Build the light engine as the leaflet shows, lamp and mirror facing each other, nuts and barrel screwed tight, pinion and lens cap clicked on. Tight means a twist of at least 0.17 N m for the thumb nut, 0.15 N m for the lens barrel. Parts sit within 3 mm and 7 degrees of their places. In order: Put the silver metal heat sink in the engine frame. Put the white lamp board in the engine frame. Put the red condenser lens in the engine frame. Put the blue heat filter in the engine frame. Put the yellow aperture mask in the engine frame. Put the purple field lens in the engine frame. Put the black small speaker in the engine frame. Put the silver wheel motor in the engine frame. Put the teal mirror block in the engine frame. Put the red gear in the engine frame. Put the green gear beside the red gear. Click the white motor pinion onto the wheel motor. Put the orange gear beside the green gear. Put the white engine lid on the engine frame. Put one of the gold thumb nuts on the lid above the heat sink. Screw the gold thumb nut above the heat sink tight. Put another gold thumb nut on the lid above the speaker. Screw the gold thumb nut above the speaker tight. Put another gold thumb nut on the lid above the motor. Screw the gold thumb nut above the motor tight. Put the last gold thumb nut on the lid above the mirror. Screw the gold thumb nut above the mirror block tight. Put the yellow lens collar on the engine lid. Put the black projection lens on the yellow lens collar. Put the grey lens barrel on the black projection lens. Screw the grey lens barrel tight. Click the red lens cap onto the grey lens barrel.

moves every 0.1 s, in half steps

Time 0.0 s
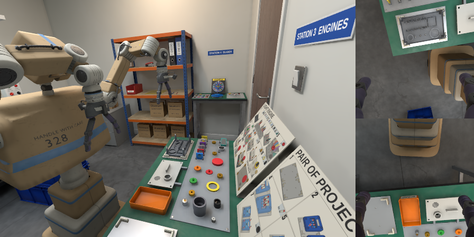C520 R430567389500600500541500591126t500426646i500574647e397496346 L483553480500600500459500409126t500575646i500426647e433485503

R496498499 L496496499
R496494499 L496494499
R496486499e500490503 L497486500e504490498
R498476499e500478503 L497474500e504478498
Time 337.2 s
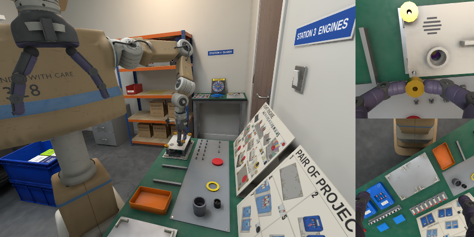C520 R448515329500600500576500565126t500426646i500574647e399444306 L505606439500600501532499595018t500518629i500483630e510491473

L494506500
L497506500
L498508499
L498508499
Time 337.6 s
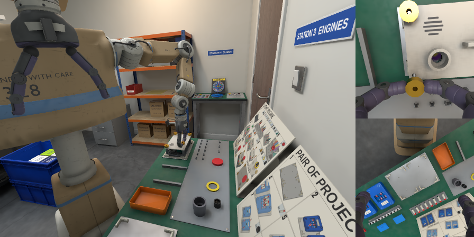C520 R448515329500600500576500565126t500426646i500574647e399444306 L504608439500600501532499595018t500518629i500483630e511493472

L497506500
L499506502
L497508500
L497508500
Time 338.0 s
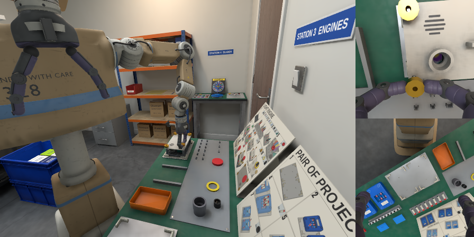C520 R448515329500600500576500565126t500426646i500574647e399444306 L504610439500600501532499595018t500518629i500483630e511494471

L497506500
L497506500
L497508500498498499500
L497506500
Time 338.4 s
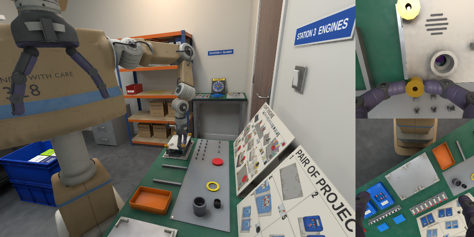C520 R448515329500600500576500565126t500426646i500574647e399444306 L504612439500600501532499595018t500518629i500483630e512496470

L497502500500500500500
hold
hold
L497498500500540500500
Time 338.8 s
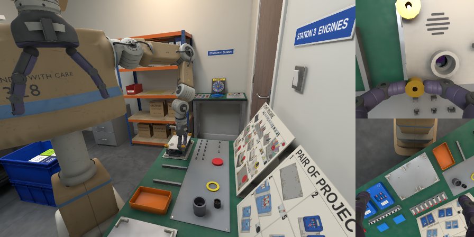C520 R448515329500600500576500565126t500426646i500574647e399444306 L504613439500600501532499595018t500518629i500483630e512496470

L496498502500582500500
L496498502500602500500
L496498502500602500500
L497496503500602500500
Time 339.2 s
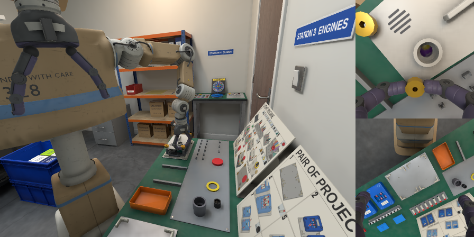C520 R448515329500600500576500565126t500426646i500574647e399444306 L504613439500600500583500556018t500518629i500483630e512496470

L499496502500602500500
L499498502500600500500
L497498500500600500500
L497498500500602500500
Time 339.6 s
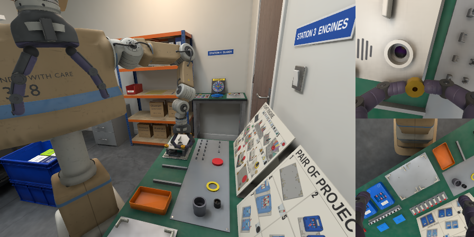C520 R448515329500600500576500565126t500426646i500574647e399444306 L504613439500600500599500486018t500518629i500483630e512496470

L497496500500596500500
L497496500500560500500
L497498500501524498500
hold
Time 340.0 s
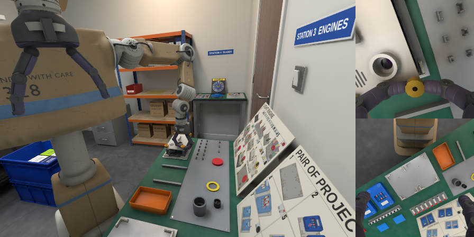C520 R448515329500600500576500565126t500426646i500574647e399444306 L505613439500600501583501443018t500518629i500483630e512496470

hold
L497496500500498500500t500496498i500507497
L496494502500496500500t500499499i500503499
L496490502t500501500i500499500
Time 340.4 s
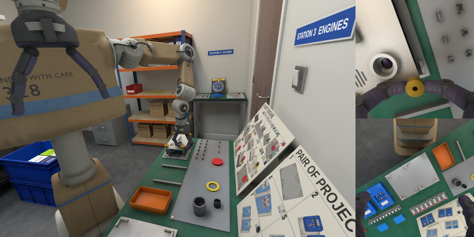C520 R448516329500600500576500565126t500426646i500574647e399444306 L504613439500600501583501445019t500519630i500483630e512496470

L496484502498490499500t500503500i500497500
L496482499498456499500t500503500i500496500
L496484499500420500500
L498490499500398500500i500497500
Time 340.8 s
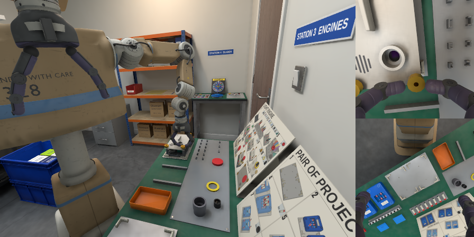C520 R448515329500600500576500565126t500426646i500574647e399444306 L504610439500600500596500472026t500522630i500480630e511494471

L498496499500392500500
L498498499500390500500
L498498499498392499500
L497496497498388499500
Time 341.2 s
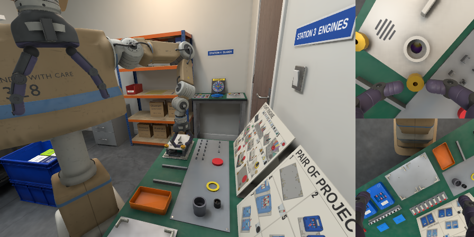C520 R448516329500600500576500565126t500426646i500574647e399444306 L504610439500600500588500548028t500523630i500478630e511494471

L497496497500388500500
L498496499500388500500
L500498500500392500500
L499498502500388500500
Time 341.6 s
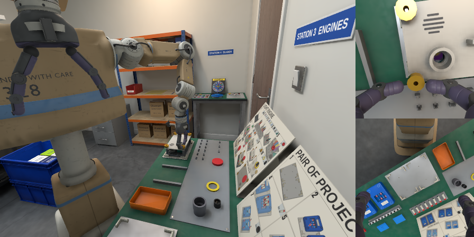C520 R448515329500600500576500565126t500426646i500574647e399444306 L505610439500600500527500596028t500523630i500478630e512494471

L497498500500388500500
L497496500498388499500
L497496500500390497500
L499496502500388500500
